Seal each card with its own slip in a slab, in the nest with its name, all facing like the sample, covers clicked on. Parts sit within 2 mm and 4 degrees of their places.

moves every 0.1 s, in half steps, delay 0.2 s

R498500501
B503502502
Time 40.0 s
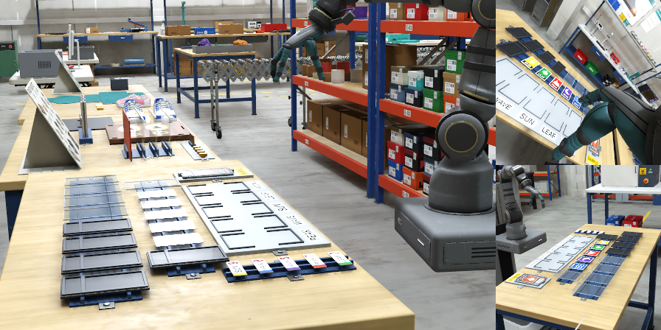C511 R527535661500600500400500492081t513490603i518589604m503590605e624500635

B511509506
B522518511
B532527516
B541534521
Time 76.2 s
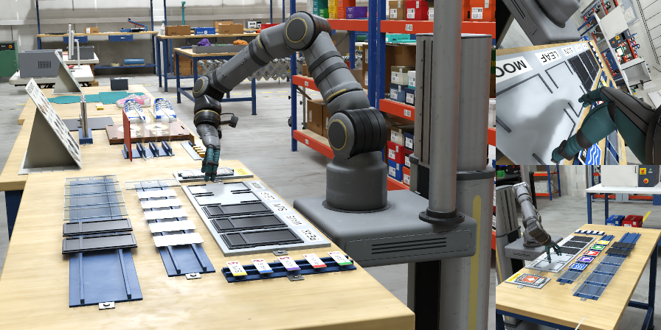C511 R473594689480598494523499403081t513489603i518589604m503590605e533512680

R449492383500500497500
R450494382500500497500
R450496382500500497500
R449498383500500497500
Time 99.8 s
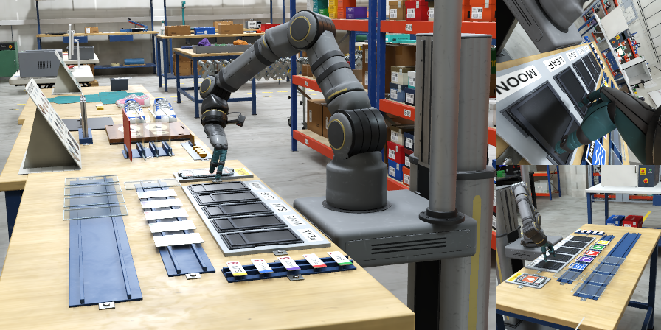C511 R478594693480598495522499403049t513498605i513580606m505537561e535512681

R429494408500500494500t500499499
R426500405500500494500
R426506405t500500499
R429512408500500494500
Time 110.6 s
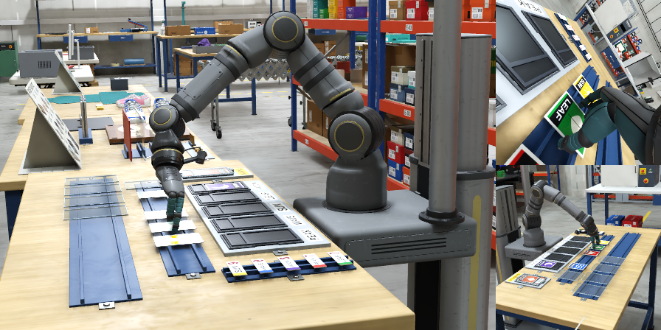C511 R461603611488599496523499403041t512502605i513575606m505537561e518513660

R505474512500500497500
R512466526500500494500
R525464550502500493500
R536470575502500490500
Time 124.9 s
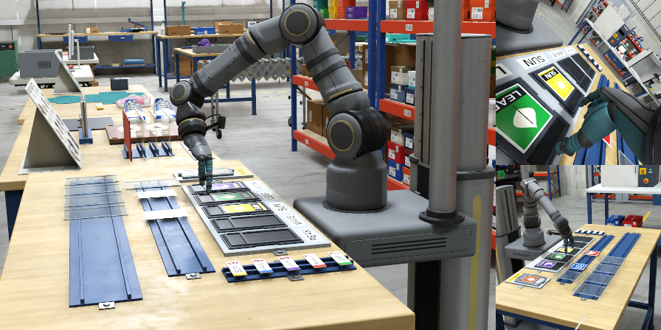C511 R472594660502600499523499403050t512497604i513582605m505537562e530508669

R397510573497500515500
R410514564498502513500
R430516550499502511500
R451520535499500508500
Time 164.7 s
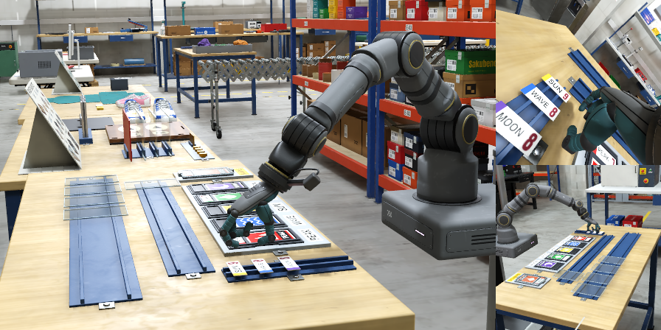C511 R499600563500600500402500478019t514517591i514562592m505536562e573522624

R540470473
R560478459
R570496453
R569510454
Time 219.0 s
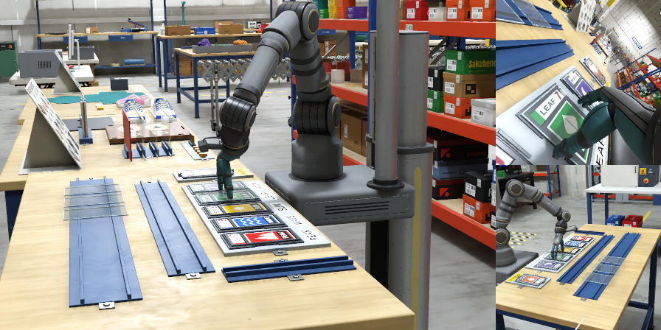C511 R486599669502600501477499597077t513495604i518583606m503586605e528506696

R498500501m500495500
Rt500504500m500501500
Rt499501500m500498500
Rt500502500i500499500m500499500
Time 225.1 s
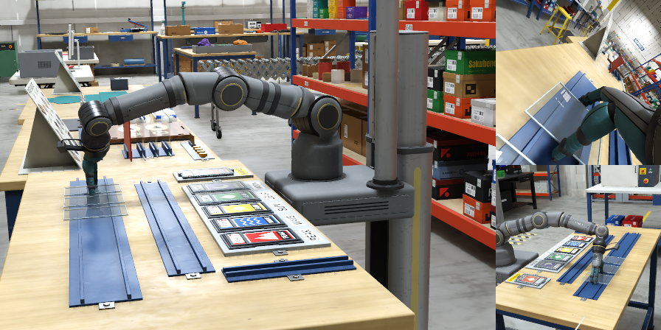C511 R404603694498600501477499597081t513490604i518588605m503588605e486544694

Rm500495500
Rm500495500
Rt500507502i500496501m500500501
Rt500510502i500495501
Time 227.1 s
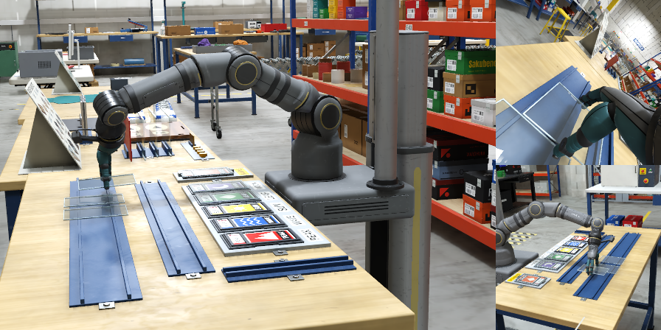C511 R416596687498600501477499597079t513493604i518585605m503584605e496530691

R611492436
R611494436
R612496437
R609498437
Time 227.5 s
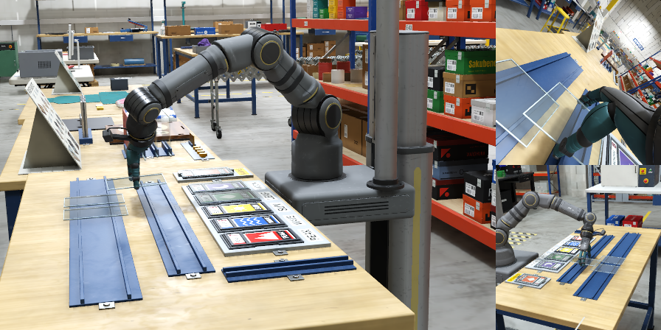C511 R435595675497600501477499597079t513493604i518585605m503584605e508520688

R611498436
R609500437
R609500437
R609504437
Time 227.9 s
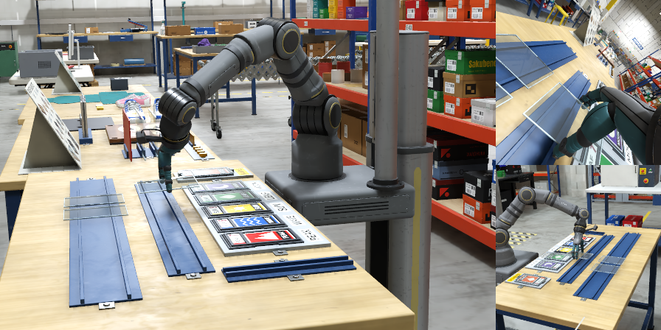C511 R455594664497600501477499597079t513493604i518585605m503584605e518515687

R609506437
R606508440
R595510447
R578512456
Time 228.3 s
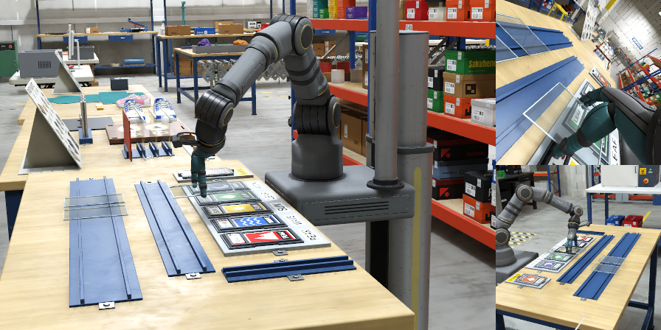C511 R475595652497600501477499597079t513493604i518585605m503584605e525513685

R556514467
R537514479
R518510490
R507506496
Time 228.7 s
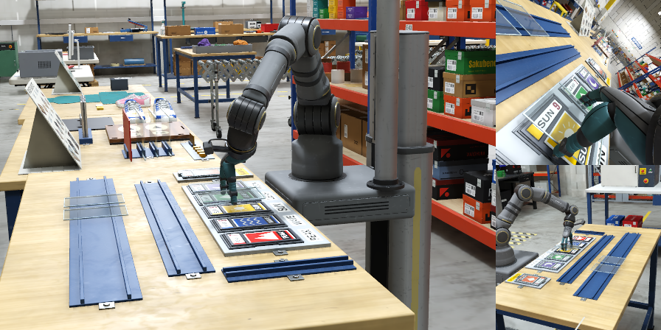C511 R490597644497600501477498597079t513493604i518585605m503584605e529514682

hold
R498500501
hold
hold
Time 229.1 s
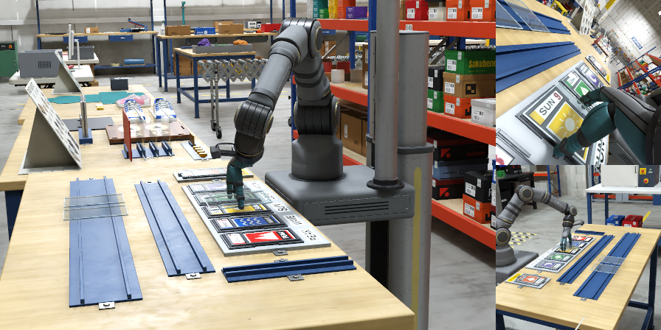C511 R492598642498600501477499597079t513493604i518585605m503584605e529515681

hold
R497506503497502497500t500504501i499496501
R495512504495502494500i499497501m500499500
R495514504495502494500
R497512503t500504501
R498508501t500503501m501500500
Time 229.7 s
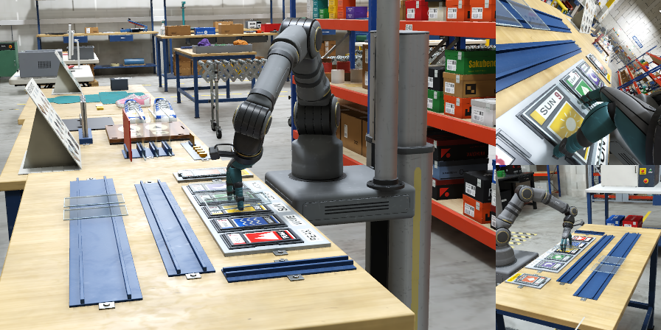C511 R492599642499600500478500598079t513493604i518585605m503584605e529515681

R500506503i500498501m501500500
R500504503t500501500i500499500m500499500
Rt501500500i500501500m499500500
Rt500499500i500501500m499501500
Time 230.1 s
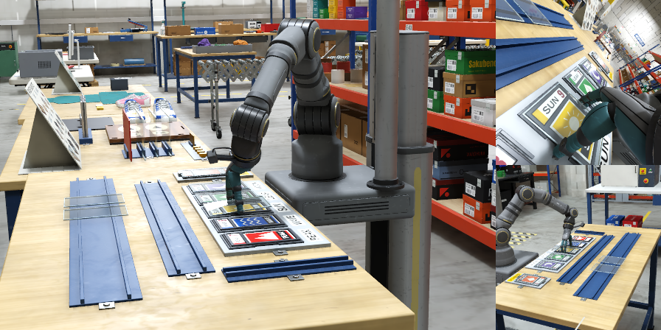C511 R492601643501600498478502598080t513492604i517585605m504584605e528515681

Rt500498500i500502500m500502500
Rt500498499i500502499m500503500
Rt500497499i500503499m500504500
R500498500m500505500
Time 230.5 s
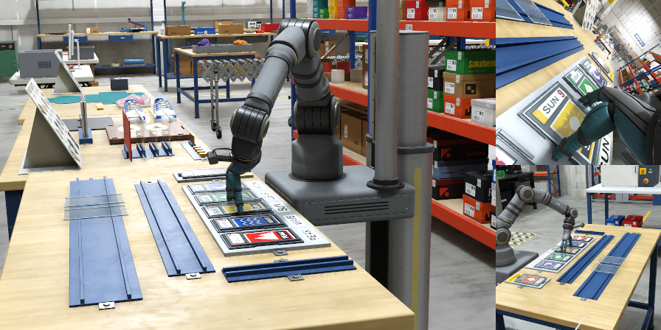C511 R492602643501600498478502598081t513491604i518587605m503585605e528516681

hold
R498494501500500497500
R498490501t500501500i500499500m500499500
R497486500502500496500i500499500m500499500
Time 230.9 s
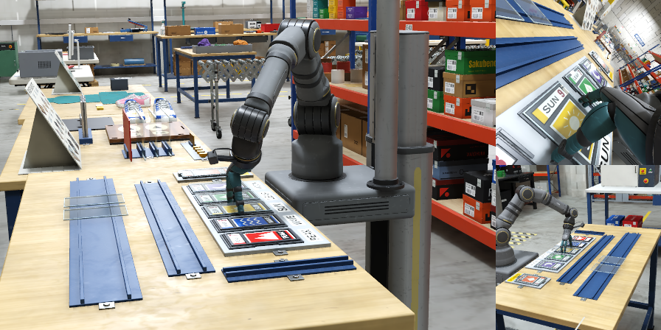C511 R492602643501600498478502598081t513488603i518590604m503590605e528516680

R497484500503498495500t500504501i500497501m500497500
R498486501t500509502i500493501m500492500
R501488504505498496500t500514502i500487501m500488500
Rt500514501i500487501m500488500
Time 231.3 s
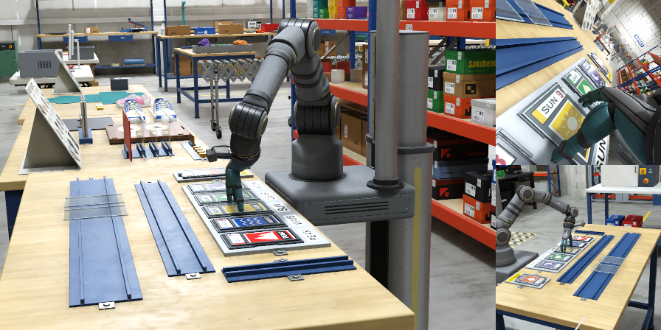C511 R492600642503600499478501598081t513489603i518588604m503589605e528516681

Rt500505500i500496500m500494500
Rt500503500i500496500m500495500
R498500501t500501500i500499500m500499500
hold
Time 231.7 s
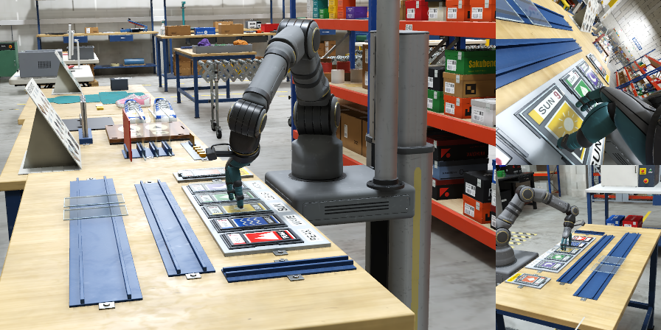C511 R492598643505600501477500597060t513503605i518575606m503577605e528516681

Rt499500500m500499500
Rt500501500
Ri500499500m500498500
R500502503499500498500t500510500i500494500m500497500
Rt501526497i500484499m500491499
R500504503t500505500i500497500m500498500
R498504501t500492500i500505500m500502500
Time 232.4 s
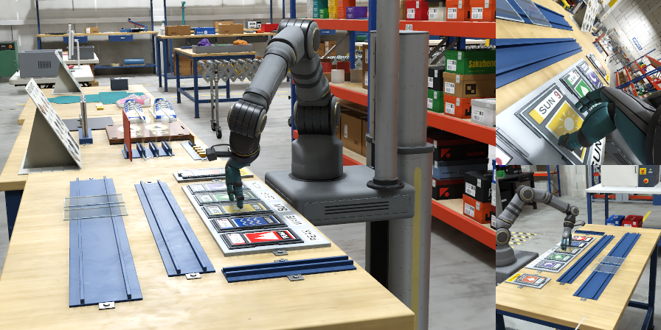C511 R492599643505600501477500597051t513509605i517571606m503573605e528516681

R498506501
R498508501
R498510501
R500514503i500502500
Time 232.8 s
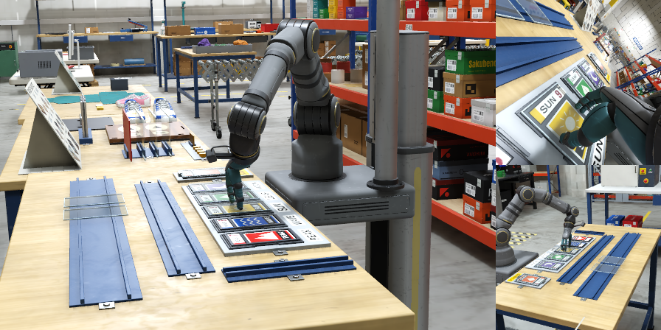C511 R492599643505600501477500597052t513507605i517571606m503572605e528516680

R498518501
R498522501i501503500
R498524501
R498526501i501504500
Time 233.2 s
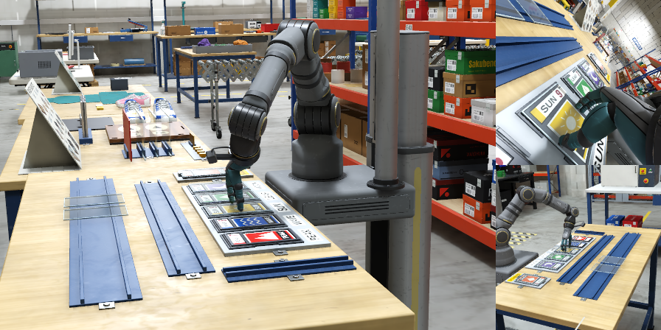C511 R492600643504600501477500597054t513506605i517571605m503573605e528516680

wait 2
R498516501i501505500
R500506503t501498499
R500488503t501498500
R500472503i502505501
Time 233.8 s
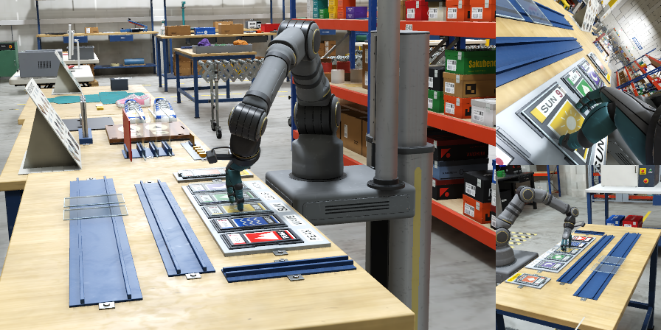C511 R492600643504600501477500597054t512506605i517572605m503573605e528516680

R498470501t500499500i501503500
Rt500501500i500498500
Ri499497500
Ri499497500
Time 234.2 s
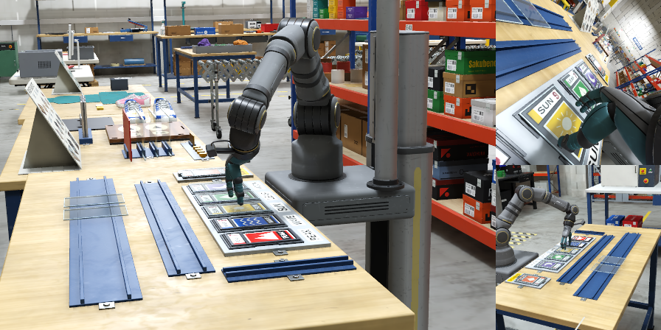C511 R492596643505600501477500597058t513504604i519577605m503573605e528515681

hold
B500501500
B500508500
B501522501
B502538501
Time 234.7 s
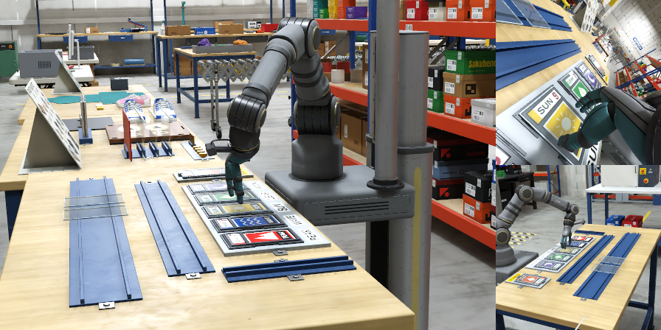C511 R492596642505600501477500597056t513505604i518573605m503573605e528515681

B503551502
B503559502
B504561502
B503557501
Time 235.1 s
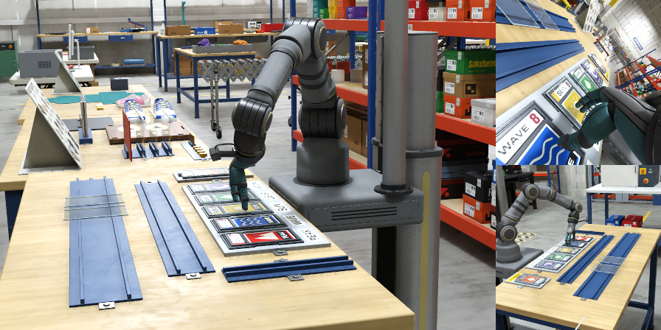C511 R496596626505600501477500597056t513505604i518573605m503573605e531515668

B503548501
B502535501
R498498507 B501519501
hold
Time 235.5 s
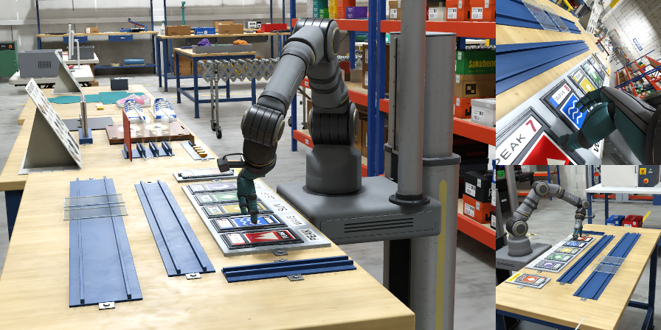C511 R500596604505600501476500597056t513505604i518573605m503573605e535515645

hold
hold
hold
hold
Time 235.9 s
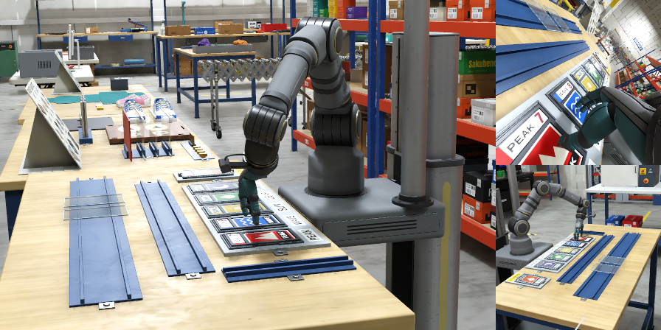C511 R500596602505600501476500597056t513505604i518573605m503573605e536514641

hold
R497498503
R488492510t499494500i500506500m500506500
R475486519t499489500i500511500m500512500
R455482534t500485499i500514499m500516500
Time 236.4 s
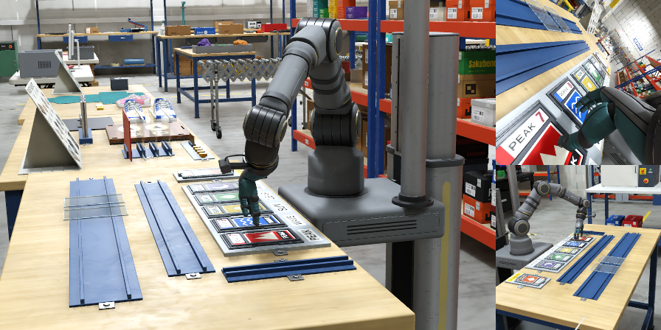C511 R500596601505600501476500597056t513505604i518573605m503573605e536515641

R437484547500500503500i500510499m500511500
R418486561i500505499
R406490571
R397490576500502503500
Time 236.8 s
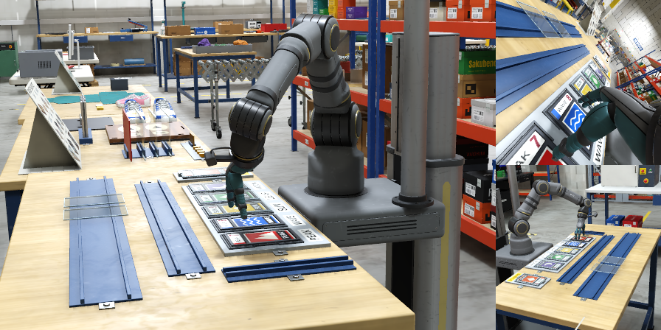C511 R492593607504600501476500597081t513490603i518588604m503589605e534513643

R395494580
R394494579
R396496579500500503500
R395498578
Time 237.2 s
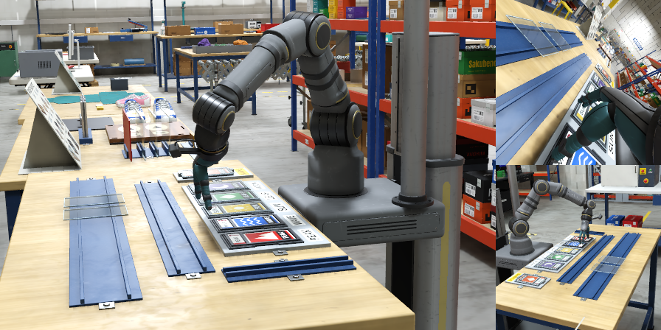C511 R474592620503600501477500597081t513489603i518588605m503589605e530512647

R396500579501500504500
R395500578
R395502578500500503500
R395504578498500504500
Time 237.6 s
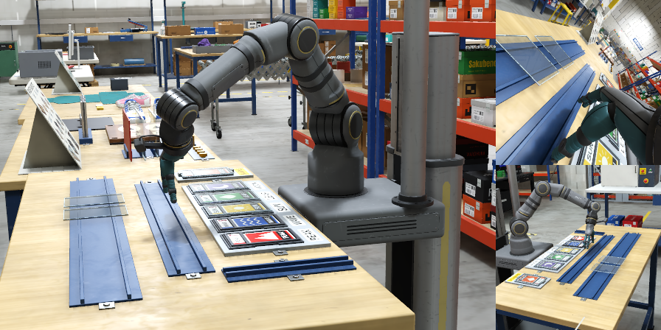C511 R456592634502600501477499597081t513489603i518588605m503589605e523513649

R396506579
R396506579
R395508578501500504500
R395510578
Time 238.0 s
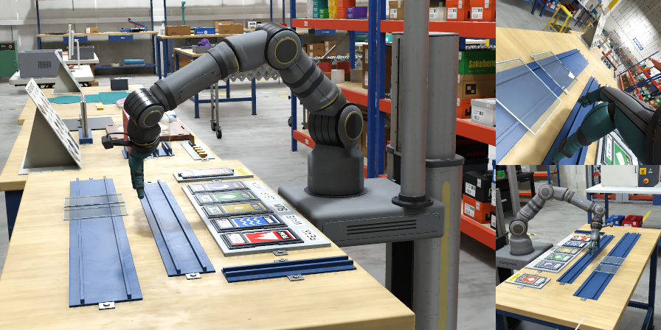C511 R437593647501600501477500597081t513489603i518588605m503589605e514518651

R398514575
R412518566500500503500
R428520554
R449522539498500504500
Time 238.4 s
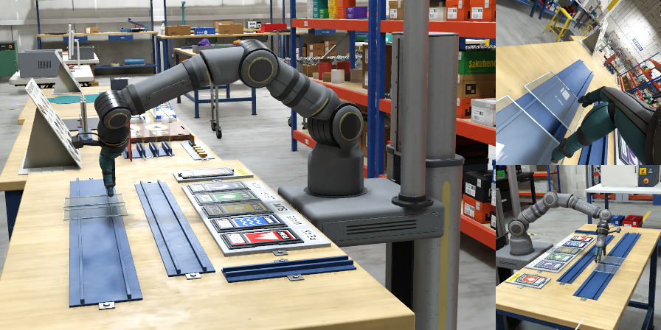C511 R419595660500600501478499597081t513489603i518588605m503589605e503527654

R467520526
R482514513
hold
R498502501
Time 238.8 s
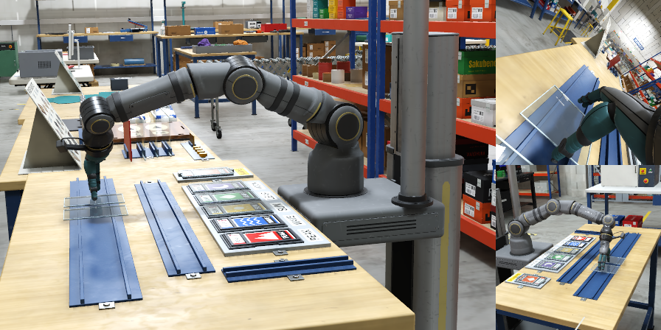C511 R410598667498600501478499597081t513489603i518588605m503589605e495536658

hold
hold
R500510500
R502520499
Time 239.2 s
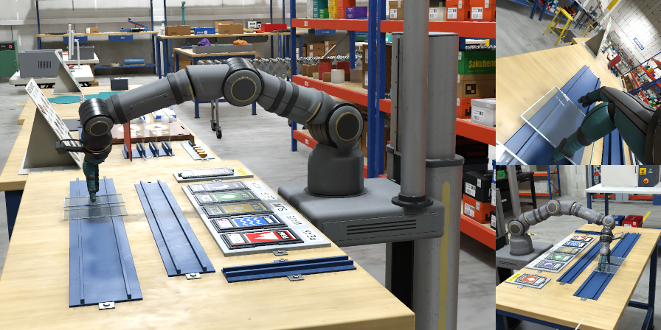C511 R410599667498600501478499597081t513489603i518588605m503589605e495537658

R502524499
R500518500
R500510500
hold
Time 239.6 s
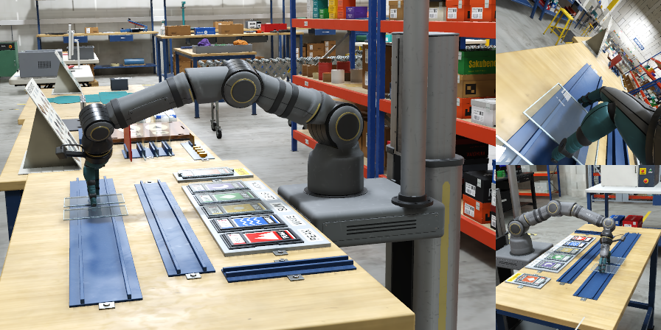C511 R410602667498600501478499597081t513489603i518588605m503589605e494538658

hold
Rt500503501i500497501m500497500
Rt500505502i500495501m500495500
Ri500495500
Rt500499500i500501500m500495500
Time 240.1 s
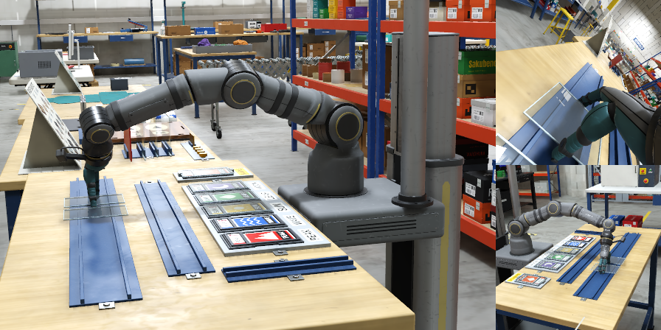C511 R410603667498600501478499597081t513490603i518587605m503588605e494538657

Rm500495500
Rm500495500
Rm500499500
Rt500506502i500499500
hold
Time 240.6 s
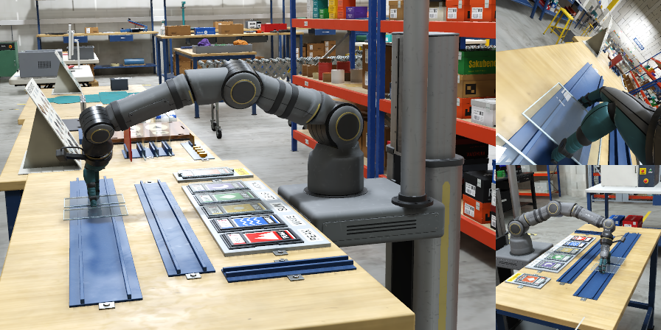C511 R410603667498600501478499597081t513488603i518586605m503582605e494538657

Rm500499500
Rm500498500
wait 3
R500494503
R501486502
R513476494
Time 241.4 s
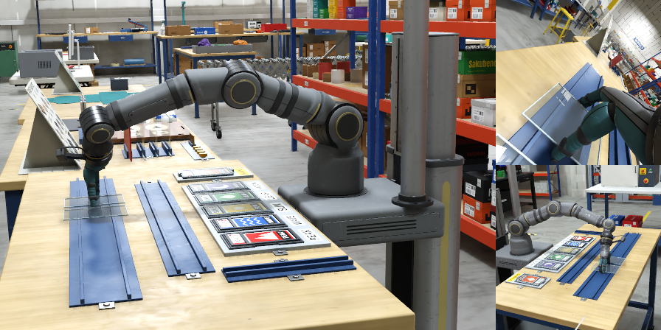C511 R410603667498600501478499597081t513489603i518585606m503583605e494538657

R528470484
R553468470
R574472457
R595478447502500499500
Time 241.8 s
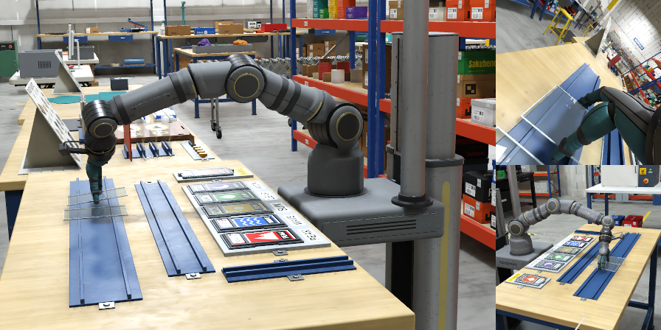C511 R413599665498600501478499597081t513489603i518584606m503583605e496535657

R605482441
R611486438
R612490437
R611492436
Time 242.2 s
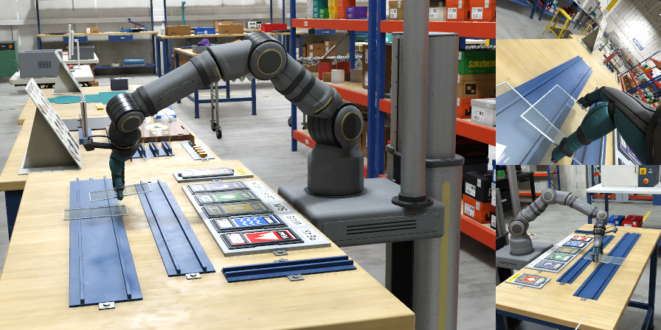C511 R429595656498600501477498597081t513489603i518584606m503583605e507523653

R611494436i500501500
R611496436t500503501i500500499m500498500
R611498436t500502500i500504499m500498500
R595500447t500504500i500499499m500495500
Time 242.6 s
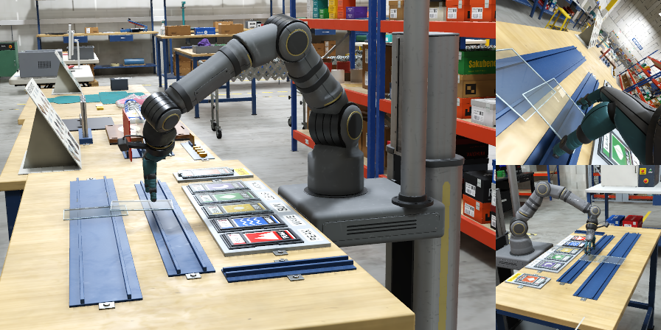C511 R449594645498600501477498597075t513494605i518582606m503581605e520514651

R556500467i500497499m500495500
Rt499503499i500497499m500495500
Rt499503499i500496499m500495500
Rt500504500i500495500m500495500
